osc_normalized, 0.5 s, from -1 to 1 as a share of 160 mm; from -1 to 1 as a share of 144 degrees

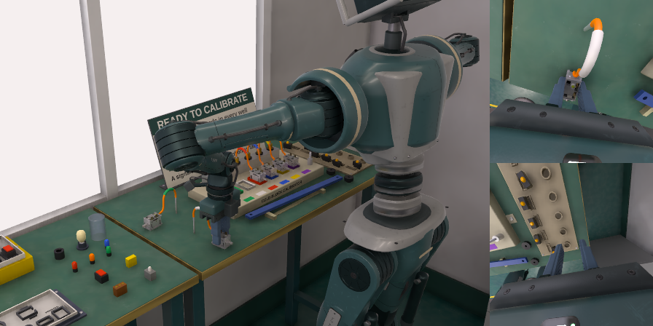R 370 -402 127, 0 -1 -100, 0 -100 1, 31. L 298 291 17, 0 1 -100, 16 -99 -1, 24. Base. Camera -692 1211 849, 64 -65 -42, -71 -70 0

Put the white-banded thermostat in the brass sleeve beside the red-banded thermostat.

[0.000, 0.000, 0.000, 0.000, 0.000, 0.000, 0.44, 0.028, -0.045, 0.333, 0.000, 0.000, -0.002, 0.73, 0.000, 0.000, 0.000]
